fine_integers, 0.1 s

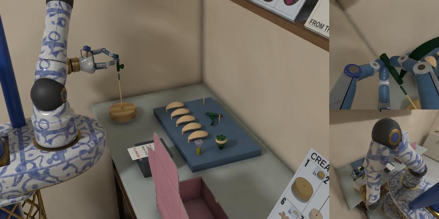R 357 343 283, 100 0 -2, -2 -51 -86, 7, tips 0 -8 147, 17 9 147, -7 3 147. Base. Camera 23 -1288 958, 27 83 -49, 94 -34 -4
35683,34303,28334,-16104,9215,-15808,700,0,-803,14651,1669,929,14676,-655,338,14664,0,0,0

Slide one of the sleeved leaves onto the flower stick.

35691,34713,27220,-15848,9667,-16218,0,0,-452,14444,1238,647,14473,-156,121,14384,10,-13,-1
